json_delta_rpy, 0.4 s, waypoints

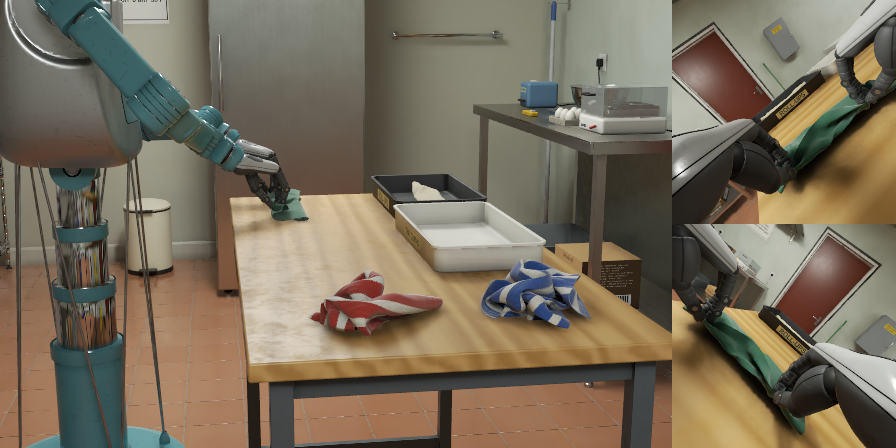R 440 -89 28, 26 12 -96, 95 13 27, 0, tips 14 46 122, 20 57 125, 4 55 124. L 441 80 33, 25 -14 -96, -95 14 -27, 0, tips 16 -45 123, 21 -55 126, 4 -51 123. Base. Camera 305 -2220 437, 13 97 -21, 99 -13 -1

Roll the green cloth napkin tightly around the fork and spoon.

{"right": {"position": {"x": -3.6, "y": -0.1, "z": -6.8}, "rotation": {"roll": -1.5, "pitch": 3.5, "yaw": -0.6}, "thumb": {"thumb_x": 2.0, "thumb_y": -4.0, "thumb_z": 0.0}, "index": {"index_x": 0.0, "index_y": -1.0, "index_z": -2.0}, "middle": {"middle_x": 0.0, "middle_y": 4.0, "middle_z": 1.0}}, "left": {"position": {"x": -1.3, "y": 0.2, "z": -9.4}, "rotation": {"roll": 1.4, "pitch": 3.6, "yaw": -0.1}, "thumb": {"thumb_x": 0.0, "thumb_y": 3.0, "thumb_z": -1.0}, "index": {"index_x": 0.0, "index_y": 0.0, "index_z": -2.0}, "middle": {"middle_x": 1.0, "middle_y": -8.0, "middle_z": 1.0}}, "base": {"forward": -0.1, "left": 0.0, "turn_left": 0.0}}
